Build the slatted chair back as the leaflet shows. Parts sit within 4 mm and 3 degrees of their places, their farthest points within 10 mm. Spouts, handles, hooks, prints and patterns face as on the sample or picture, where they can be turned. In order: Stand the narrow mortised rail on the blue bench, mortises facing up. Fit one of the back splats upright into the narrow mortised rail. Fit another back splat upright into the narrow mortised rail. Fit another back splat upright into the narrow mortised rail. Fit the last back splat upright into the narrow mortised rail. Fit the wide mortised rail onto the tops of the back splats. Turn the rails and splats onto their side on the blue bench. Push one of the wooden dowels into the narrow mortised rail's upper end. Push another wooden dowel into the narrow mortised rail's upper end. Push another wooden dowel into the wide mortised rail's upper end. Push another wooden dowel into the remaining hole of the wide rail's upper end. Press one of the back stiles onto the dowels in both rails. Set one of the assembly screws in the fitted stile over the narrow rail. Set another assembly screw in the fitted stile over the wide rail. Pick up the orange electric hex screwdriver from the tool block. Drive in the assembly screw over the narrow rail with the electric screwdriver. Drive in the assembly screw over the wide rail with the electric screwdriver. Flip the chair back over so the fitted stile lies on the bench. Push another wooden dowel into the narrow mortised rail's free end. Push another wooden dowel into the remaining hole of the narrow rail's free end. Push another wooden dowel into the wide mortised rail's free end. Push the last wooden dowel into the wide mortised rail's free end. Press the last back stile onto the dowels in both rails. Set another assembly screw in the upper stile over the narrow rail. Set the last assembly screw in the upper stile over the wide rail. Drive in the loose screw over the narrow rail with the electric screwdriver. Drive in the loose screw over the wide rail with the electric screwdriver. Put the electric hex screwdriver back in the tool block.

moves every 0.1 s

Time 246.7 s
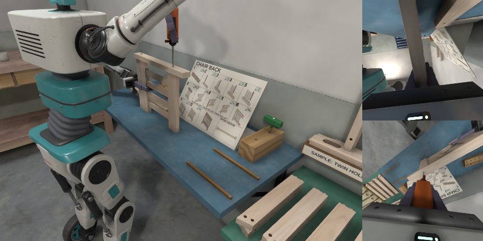C529 R495541480524597499505500600042e508490413 L462606521560500420580500560020e360564570

hold
hold
R501504500
hold
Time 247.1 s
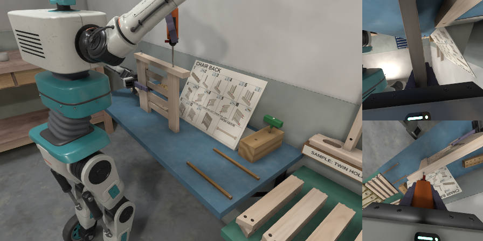C529 R495541480524597499503500600042e508490413 L462606521560500420580500560020e360564570

hold
hold
R500505500
hold
hold
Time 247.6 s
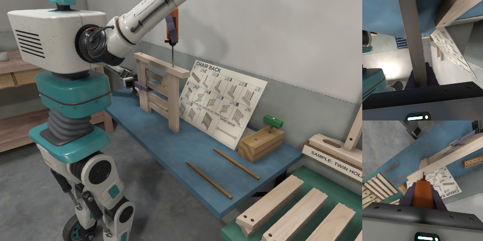C529 R495541480524597499502500600042e509490413 L462606521560500420580500560020e360564570

R501506501
hold
hold
hold
R501507500
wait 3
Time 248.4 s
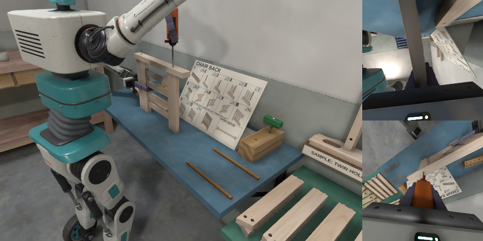C529 R495541480524597499502500600042e509490413 L462606521560500420580500560020e360564570

R501508501
hold
R501509500
hold
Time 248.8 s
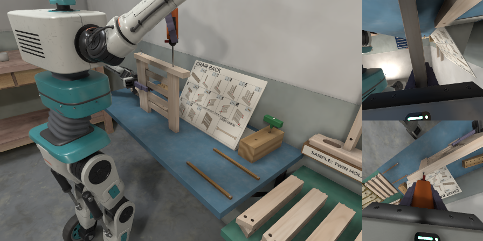C529 R495541480524597499503500600042e509490413 L462606521560500420580500560020e360564570

hold
hold
R502510501
hold
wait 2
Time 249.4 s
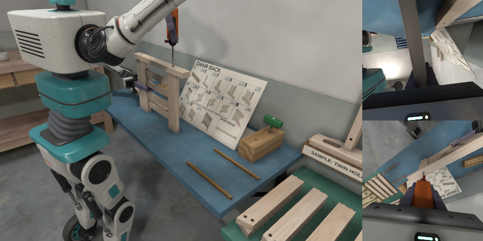C529 R495541480524597499503500600042e509490413 L462606521560500420580500560020e360564570

R501506500501501501500
R501503500501499501500
R500501501500498500500
R500499501500497500500
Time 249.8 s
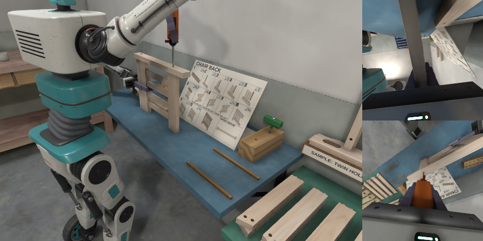C529 R495541480523597500501500600042e509491413 L462606521561500420580500561020e360564570

R500498501
R500497500
R499494500
R499492500
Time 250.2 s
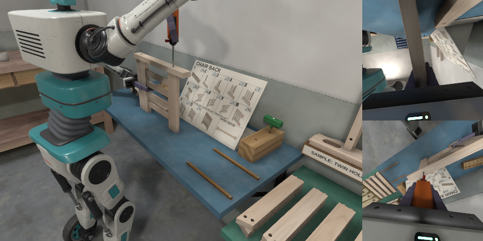C529 R496540480523597500499500600042e509491413 L462606521561500421579500561020e360564570

R499494500
hold
hold
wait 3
R501500500 L500500500500499500500
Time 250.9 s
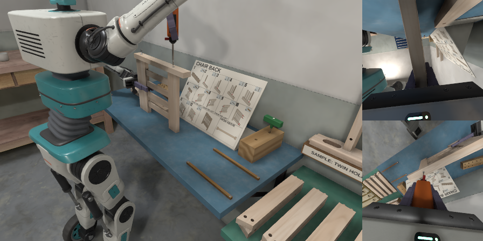C529 R495538480523597501499500600042e509490413 L462606521561500421579500561020e360564570

hold
R500500499
hold
hold
hold
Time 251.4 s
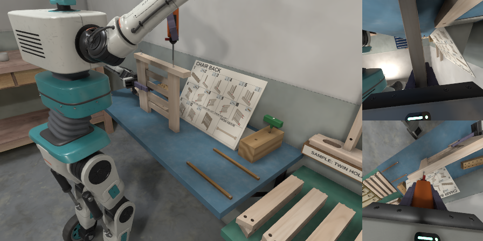C529 R496539480523597500499500600042e509491413 L462606521561500421579500561020e359564570

R496488507500498500500
R490479515500496500500e490484514
R481483529500494500500e487480526
R475492541500491500500e486481536
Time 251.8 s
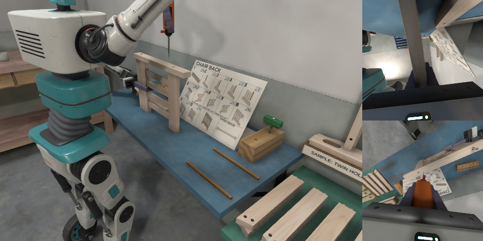C529 R491533487523597502493500600042e505485419 L462606521561500421579500561020e359564570

R472496546500490500500e485483542
R471496547501490500500e484487542
R471495547501489500500e482490541
R471495547501489500500e480492541
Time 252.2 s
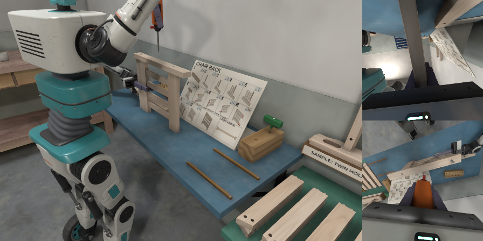C529 R477531510523597505476501597042e497479439 L462606521561500421579500561020e359564570

R471496547501489500500e479495540
R472496546501489500500e477498539
R474496543501490500500e477500536
R477496538501492500500e478502531
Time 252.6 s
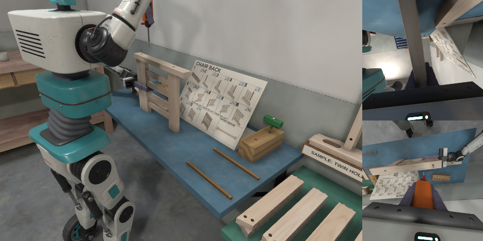C529 R466530527522597508462501593042e487477457 L462606521561500421579500561020e359564570

R483497529501494500500e482502523
R488497520501495500500
R494498510
hold
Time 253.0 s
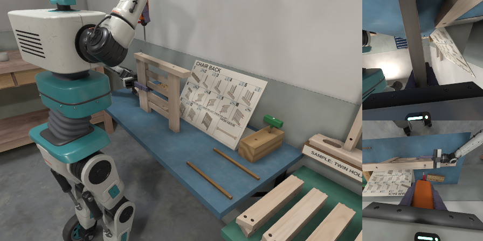C529 R460529537521597510456500590042e481478465 L462606521561500421579500561020e359564570

R501498500501500500500
hold
hold
hold
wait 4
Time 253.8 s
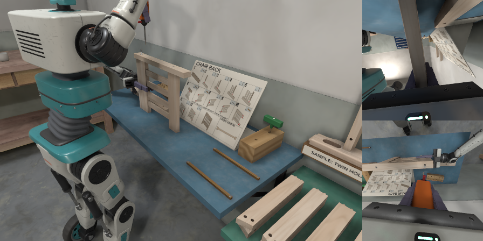C529 R461529537521597511456500590042e481478464 L462606521561500421579500561020e359564570

R494500498
R489503496
R487505494
R488507494
